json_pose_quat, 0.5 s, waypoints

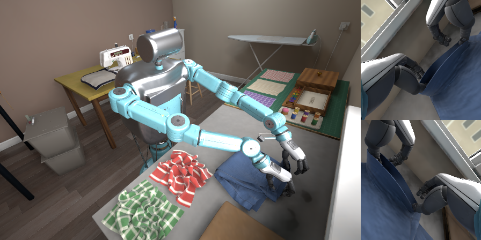R 781 -42 819, 21 -2 -98, 97 11 21, 25, tips 16 26 125, 21 66 125, 4 67 125. L 796 94 819, 21 -2 -98, -92 34 -21, 25, tips 16 -26 125, 21 -67 126, 4 -67 125. Base. Camera 780 -563 1461, -57 58 -58, 75 66 -7
{"right": {"position": [0.781, -0.042, 0.819], "rotation": [0.085, 0.664, 0.740, 0.064], "gripper": 0.025, "thumb": [0.016, 0.026, 0.125], "index": [0.021, 0.066, 0.125], "middle": [0.004, 0.067, 0.125]}, "left": {"position": [0.796, 0.094, 0.819], "rotation": [0.079, -0.572, 0.814, -0.071], "gripper": 0.025, "thumb": [0.016, -0.026, 0.125], "index": [0.021, -0.067, 0.126], "middle": [0.004, -0.067, 0.125]}, "base": [0.000, 0.000, 0.000]}

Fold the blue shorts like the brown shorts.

{"right": {"position": [0.792, -0.052, 0.843], "rotation": [0.128, 0.664, 0.731, 0.093], "gripper": 0.030, "thumb": [0.014, 0.024, 0.124], "index": [0.021, 0.069, 0.125], "middle": [0.004, 0.068, 0.125]}, "left": {"position": [0.811, 0.099, 0.844], "rotation": [0.117, -0.576, 0.802, -0.107], "gripper": 0.026, "thumb": [0.014, -0.026, 0.125], "index": [0.021, -0.068, 0.126], "middle": [0.004, -0.068, 0.125]}}
